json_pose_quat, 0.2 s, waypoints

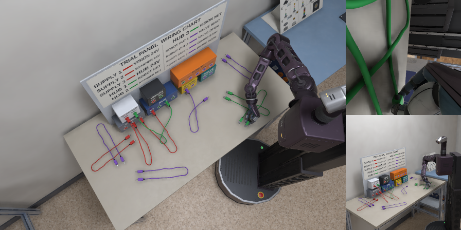R 198 -134 13, 35 66 -67, -89 46 0, 3, tips 13 28 104, 14 49 105, 6 36 55, -8 34 49, -18 33 45. Base. Camera 538 425 1322, 7 -38 -92, -99 -16 -1
{"arm": {"position": [0.198, -0.134, 0.013], "rotation": [0.349, -0.473, 0.781, 0.211], "gripper": 0.003, "thumb": [0.013, 0.028, 0.104], "index": [0.014, 0.049, 0.105], "middle": [0.006, 0.036, 0.055], "ring": [-0.008, 0.034, 0.049], "little": [-0.018, 0.033, 0.045]}, "base": [0.000, 0.000, 0.000]}

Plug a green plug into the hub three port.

{"arm": {"position": [0.198, -0.134, 0.024], "gripper": 0.000, "thumb": [0.014, 0.040, 0.100], "index": [0.015, 0.039, 0.101], "middle": [0.006, 0.036, 0.053], "ring": [-0.009, 0.034, 0.048], "little": [-0.018, 0.034, 0.044]}, "base": [0.000, 0.000, 0.001]}
